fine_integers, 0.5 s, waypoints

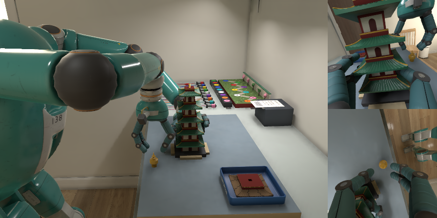R 434 -104 85, 0 0 -100, -96 28 0, 36, tips 0 -27 145, 12 26 147, -12 26 147. L 544 -11 85, -1 -100 -4, -98 2 -22, 56, tips 0 30 145, 12 -58 147, -12 -29 148. Base. Camera 459 -795 464, 1 93 -36, 100 -2 -3
43437,-10359,8480,-18791,25120,16,3588,0,-2722,14506,1151,2577,14653,-1152,2576,14653,54360,-1079,8538,11172,-14019,13406,5573,0,2951,14548,1152,-5788,14699,-1151,-2876,14783,0,0,0

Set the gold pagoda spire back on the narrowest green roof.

43325,-10338,4535,-24535,19461,64,3651,0,-2753,14513,1152,2613,14661,-1152,2613,14661,54350,-1092,8560,11173,-14018,13407,4107,0,1573,14216,1152,-5858,14673,-1152,-704,14189,-11,-14,1
